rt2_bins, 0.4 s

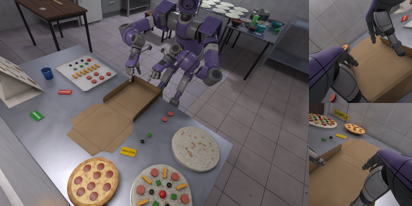R 577 -9 117, 6 26 -96, 98 19 11, 71, tips 15 -13 123, 15 104 124, 6 44 74, -10 40 66. L 505 89 114, 26 -1 -96, -96 3 -26, 71, tips 16 12 123, 15 -105 124, 6 -44 74, -10 -40 66. Base. Camera 1188 540 759, -59 -36 -72, -62 77 12

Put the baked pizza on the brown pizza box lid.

0 128 128 128 128 128 128 65 128 128 128 128 128 128 128 128 128 128 128 128 128 128 128 128 128 128 66 128 128 128 128 128 128 128 128 128 128 128 128 166 150 128
